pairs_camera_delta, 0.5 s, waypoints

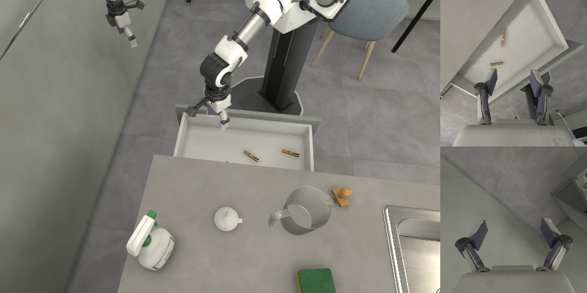R -385 -448 1137, 0 48 88, 62 69 -38, 96. L -11 -92 891, -1 48 88, -62 -69 37, 62. Camera 1159, 0 -48 -88

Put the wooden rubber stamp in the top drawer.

R: position x=+1 y=+1 z=-1 rotation rx=+0.0 ry=-0.1 rz=+0.0 | L: position x=+177 y=+95 z=-45 rotation rx=-0.5 ry=+0.0 rz=-0.5
